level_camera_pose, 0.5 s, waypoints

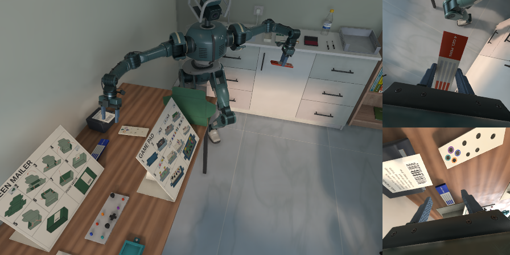R -445 924 1069, -13 92 -36, 94 -1 -35, 70. L 628 945 1675, -17 98 -4, 3 5 100, 46. Base. Camera 1048, -1 68 73, 100 1 0
R389731517487592464594499465070 L657736669483598496503505600046 B500500500

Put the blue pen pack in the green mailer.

L657736669483598496503505600045 B487418542
